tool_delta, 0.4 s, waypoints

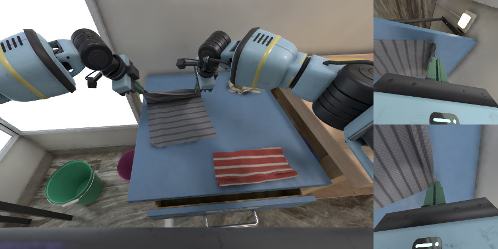R 44 377 482, -15 92 37, -16 -39 91, 2. L -174 346 437, 24 88 41, -17 -37 91, 1. Base. Head 0 52. Camera 573, 0 79 62, 100 0 0

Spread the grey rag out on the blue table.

R500465500507500501502 L500449499507500498499 B500500500
